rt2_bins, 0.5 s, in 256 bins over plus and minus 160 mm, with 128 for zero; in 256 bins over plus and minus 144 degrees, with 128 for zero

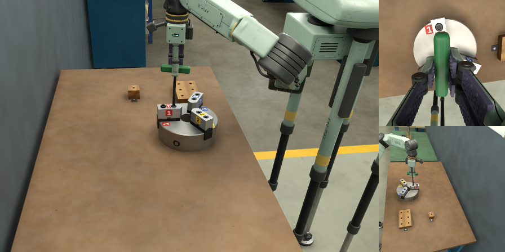R 595 0 1069, 0 0 -100, -19 -98 0, 17. Base. Camera 745 1013 1544, -16 -82 -55, -99 16 5

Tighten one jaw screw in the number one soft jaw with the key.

0 128 126 128 128 128 182 255 128 128 128
